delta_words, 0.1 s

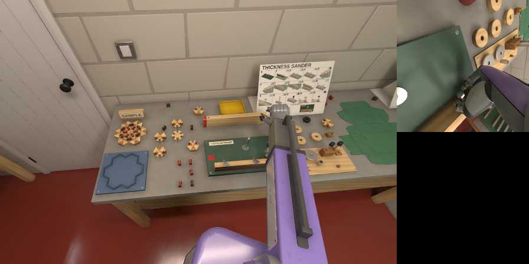R 348 783 448, -43 69 -59, 82 57 7, 11, tips 15 27 122, 15 70 123, 7 34 81, -8 31 74, -18 31 65. Base. Camera 829, 0 80 60, 100 0 0

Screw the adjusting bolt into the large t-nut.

R right 1 up 1 tipleft 3 open 1t500499500i500499500m500501503r500501503l500501502 B500500500
